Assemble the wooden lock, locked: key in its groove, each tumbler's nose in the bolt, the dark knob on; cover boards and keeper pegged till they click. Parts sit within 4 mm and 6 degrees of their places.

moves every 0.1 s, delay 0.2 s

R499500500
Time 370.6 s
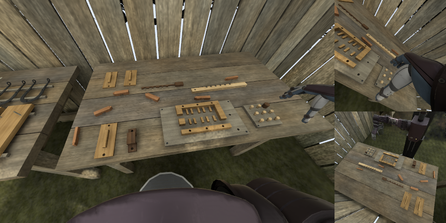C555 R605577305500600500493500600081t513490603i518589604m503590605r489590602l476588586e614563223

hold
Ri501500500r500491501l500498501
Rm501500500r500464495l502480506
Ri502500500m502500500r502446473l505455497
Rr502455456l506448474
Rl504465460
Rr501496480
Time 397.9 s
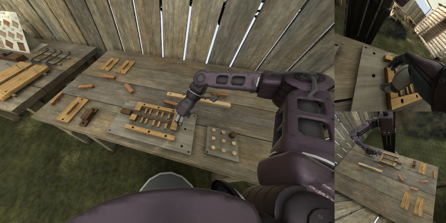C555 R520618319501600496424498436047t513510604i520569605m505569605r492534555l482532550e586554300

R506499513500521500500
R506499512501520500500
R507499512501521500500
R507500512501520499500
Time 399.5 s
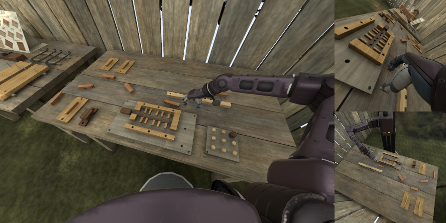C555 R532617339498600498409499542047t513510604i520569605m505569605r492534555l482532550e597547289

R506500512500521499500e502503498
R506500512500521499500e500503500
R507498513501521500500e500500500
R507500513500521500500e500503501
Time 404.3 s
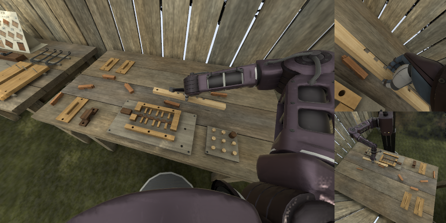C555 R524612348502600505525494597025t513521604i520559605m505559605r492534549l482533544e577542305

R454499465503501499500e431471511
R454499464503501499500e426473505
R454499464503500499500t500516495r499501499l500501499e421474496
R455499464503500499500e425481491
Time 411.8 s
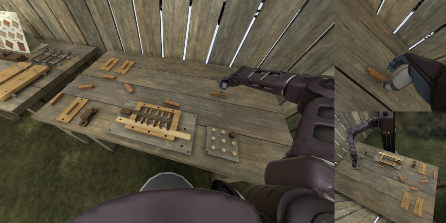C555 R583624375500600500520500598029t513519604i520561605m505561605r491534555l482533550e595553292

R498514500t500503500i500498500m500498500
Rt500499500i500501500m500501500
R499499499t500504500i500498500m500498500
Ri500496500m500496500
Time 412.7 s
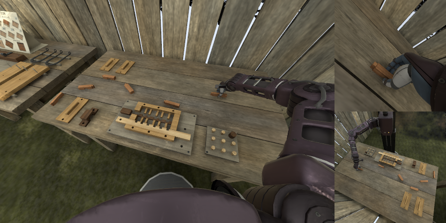C555 R583632375501600500519500598019t513524604i520556605m505555605r491534555l482533550e593558294

Rt500503500i500495500m500496500
Rt500499500i500497500m500501500
Rt500504499i500499499m500499499
Rt501509497i499498498m500497498r500500498l500500498
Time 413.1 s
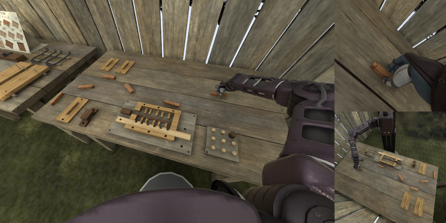C555 R583632375501600500519500598014t513525604i520552606m505552605r491534555l482533550e593557294

R499497499t501511497i499497499l501500498
R499485499i499496499m500496499r500500497
R498471498t501508498l501501498
R493457496500497500500i499495498r500500498
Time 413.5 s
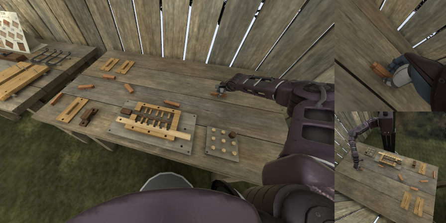C555 R583632375501600500519500598013t513527604i520552605m506552605r491534554l482533548e593557293

R485452492500494500500m499495498r500500498l500500498e510476489
R473462485499488500500e510480488
R461479479499483500500r500500498l500500498e508488490
R455493476499480500500e506494492
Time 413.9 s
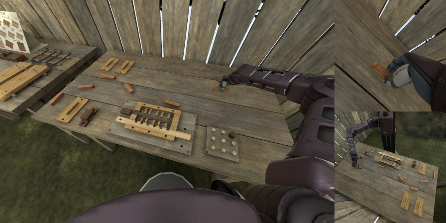C555 R581618374501600500515499599012t513527604i519551605m506552605r492534552l482534546e596551290

R453497477499479500500e503497496
R454500476499480501500t500508498i500496499m500496499r500501498l500501498e500498500
R453499476499479501500
R453500476499479500500
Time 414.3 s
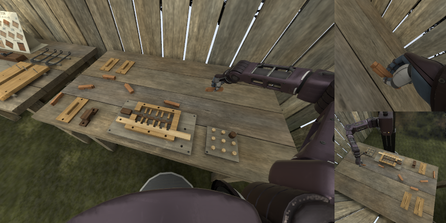C555 R565613366501600500491500600012t513527604i519551605m505551605r492534550l482534545e599547287

R453500476500479500500
R453500476500480500500m500496498r500501499
R454500476499480500500e491495509
R453499476499480500500
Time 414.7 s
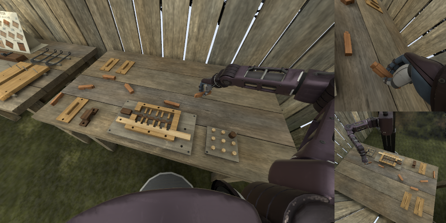C555 R547613357501600499463501593012t513527604i520551605m505551605r492535548l482535543e598547288

R454499477499480500500
R454499477499479500500
R454500476499479500500
R453500476500480500500
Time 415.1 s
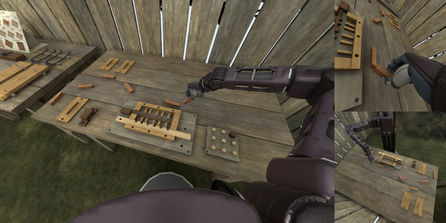C555 R529612348502600499439502580012t513527604i520551605m505551605r492535547l482535543e593544293

R453500476500480500500e477496518
R453499476500480500500e473493519
R454500476499480500500e473495518
R454502476499479500500e468500519
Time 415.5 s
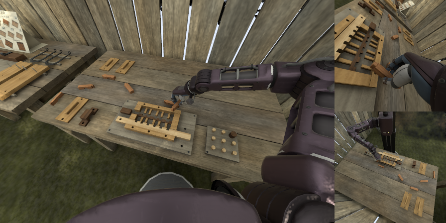C555 R511612339503600499420503560012t513527604i520551605m505551605r492535547l482535543e585544300

R456506477500480500500e467504518
R466515482500485500500
R478522488500491500500
R490517495500496500500
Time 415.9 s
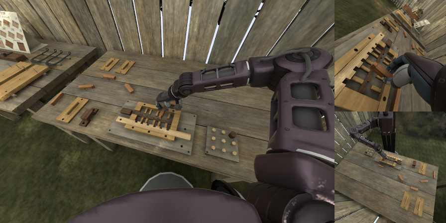C555 R494614330503600499406503535012t513527604i520551605m505551605r492535547l482535543e573543307

R497508497
hold
hold
hold
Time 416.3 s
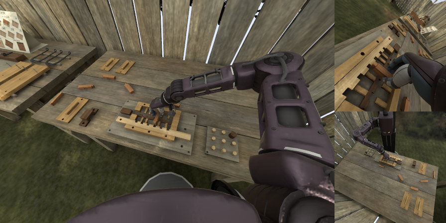C555 R488620327504600499404504527012t513527604i520551605m505551605r492535547l482535543e568547310

hold
hold
R498499500
hold
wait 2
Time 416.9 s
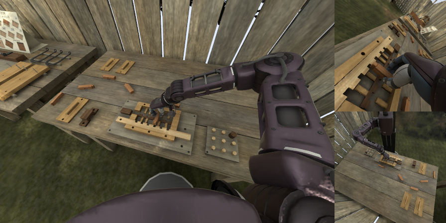C555 R488620327503600499404503527012t513527604i520551605m505551605r492535547l482535543e568548310

R499506498500499500500
R499511497500498500500
R497510497500498501500
R495505498501499504500
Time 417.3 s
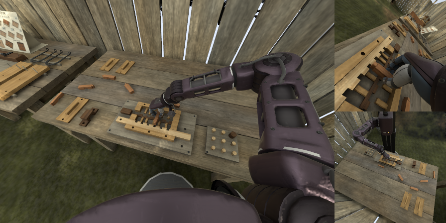C555 R488621327503600499404504527012t513527604i520551605m505551605r492535547l482535543e568548310

R497505497503499508500
R501508496504500511500
R504507495502500506500
R503504496499500499500
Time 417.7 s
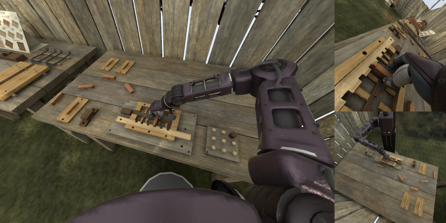C555 R487624326497600502403496525012t513527604i520551605m505551605r492535547l482535543e569552310

R499501498498500494500
R496501500498500493500
R497501499499500495500
hold
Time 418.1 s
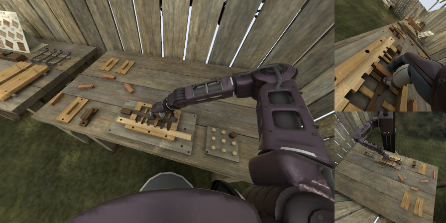C555 R487626325497600501403497525012t513527604i520551605m505552605r492535547l482535543e571554309

R500500499500500499500
hold
R499500499
hold
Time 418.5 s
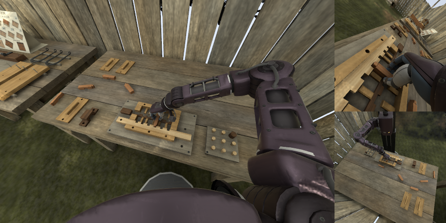C555 R487626325500600500403500525012t513527604i520552605m505552605r492535547l482535543e569553310

Rt500504499i500498500m500498499
Rt500501500i500501500m500499500
Rt500498500i500502500m500502500
Rt500496500i500504500m500504500
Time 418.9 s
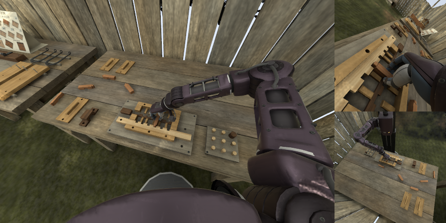C555 R487626326501600500403501525013t513527604i520552605m505552605r492535547l482535543e568553310

Ri500503500
Rt500498500r500500501l500500501
Rt500499500r500500503l500500502
Ri500501500m500501500r500499503l500499502
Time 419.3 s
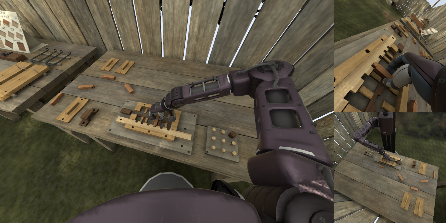C555 R487626325501600500403501525020t513523604i520556605m505555605r492535547l482535543e568553310

R500492500500502500500t500499500r500499506l501498505
R501479502500504500500l500499503e504484498
R503474505500509500500t500493500i500507500m500507500l500500503
R505481508500515500500r500500502l500500501
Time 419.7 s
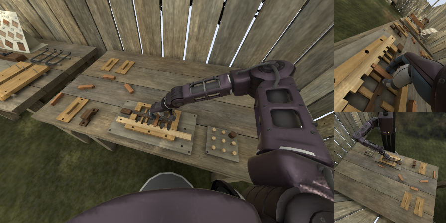C555 R487624326500600500404500526021t513523604i520556605m505556605r492534552l482533547e569553310

R507491511500519500500l500500501
R508497512500521500500l500500501
R508499513500521500500l500500501
R508500512501521500500l501500501
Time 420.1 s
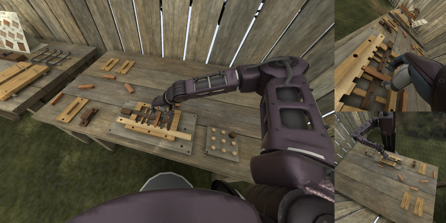C555 R490618329500600500411500545034t512516604i520563605m506563605r492534555l482533549e571549309

R507500512501521500500
R507500512500521500500
R508500512500521500500
R508499512500520500500e497503501
